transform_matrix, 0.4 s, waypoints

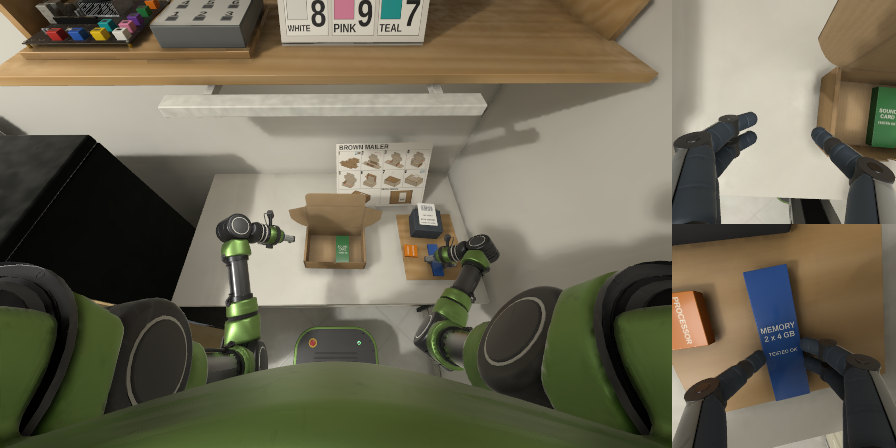R 427 -425 29, 13 -9 -99, -12 -99 7, 37, tips 0 -27 145, 12 25 146, -12 28 146. L 468 213 161, 31 0 -95, -2 -100 0, 59, tips 0 39 145, 12 -37 146, -12 -37 146. Base. Head 0 60. Camera 100 -1 924, 50 0 -87, 0 -100 0
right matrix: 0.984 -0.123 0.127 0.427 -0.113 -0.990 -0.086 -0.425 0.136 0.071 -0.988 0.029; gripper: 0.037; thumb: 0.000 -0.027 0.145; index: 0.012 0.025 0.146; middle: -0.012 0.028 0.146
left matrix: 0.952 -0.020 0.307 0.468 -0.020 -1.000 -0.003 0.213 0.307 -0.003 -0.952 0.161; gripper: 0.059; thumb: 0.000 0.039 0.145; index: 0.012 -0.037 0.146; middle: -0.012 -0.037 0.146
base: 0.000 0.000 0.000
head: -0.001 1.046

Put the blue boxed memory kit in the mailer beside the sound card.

right matrix: 0.973 -0.139 0.182 0.428 -0.107 -0.979 -0.172 -0.411 0.202 0.148 -0.968 0.104; gripper: 0.020; thumb: 0.000 -0.014 0.142; index: 0.012 0.018 0.144; middle: -0.012 0.015 0.144
left matrix: 0.952 -0.020 0.306 0.468 -0.020 -1.000 -0.004 0.213 0.306 -0.003 -0.952 0.161; middle: -0.012 -0.038 0.146
